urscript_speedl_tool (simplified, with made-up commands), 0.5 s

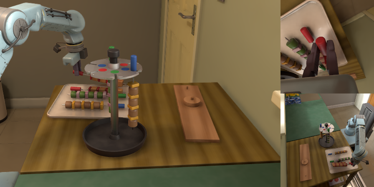R -240 433 1141, 6 100 6, 22 -7 97, 15. Base. Camera 510, 1 42 91, 100 -2 0

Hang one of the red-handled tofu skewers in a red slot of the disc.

speedl(in_tool([-0.024, -0.169, -0.157, -0.31, 0.52, 0.44]), a=5)
rq_move(255)
set_base([0.000, 0.000, 0.000])
